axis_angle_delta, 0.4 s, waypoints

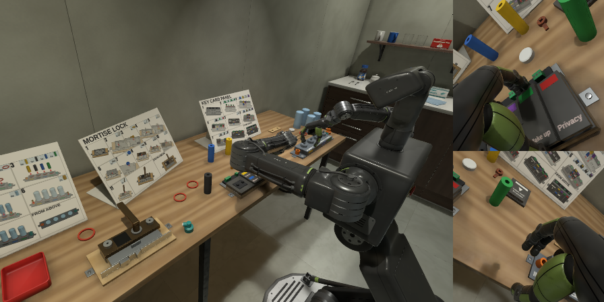R 375 -301 164, -1 2 -100, 100 -1 -1, 47, tips 15 16 124, 23 78 126, 6 78 125, -10 40 66, -21 39 59. L 477 -65 58, 0 4 -100, -100 1 0, 84, tips 14 2 125, 23 -96 126, 6 -97 125, -10 -43 56, -22 -42 51. Base. Camera -62 779 703, 59 -64 -50, -71 -70 7

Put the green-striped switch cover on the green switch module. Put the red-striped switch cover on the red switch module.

right position: 0.0 0.0 0.0; gripper: 4.7; thumb: 0.0 0.0 0.0; index: 0.0 0.1 0.0; middle: 0.0 0.0 0.0; ring: 0.0 0.0 0.0; little: 0.0 0.0 0.0
left position: 0.0 0.0 0.0; rotation: 0.56 0.62 -0.55 0.1; gripper: 7.1; thumb: 0.0 0.1 0.0; index: 0.0 -0.1 0.0; middle: 0.0 -0.1 0.0; ring: 0.0 0.1 0.0; little: 0.0 0.0 0.0
base: 0.0 0.0 0.0
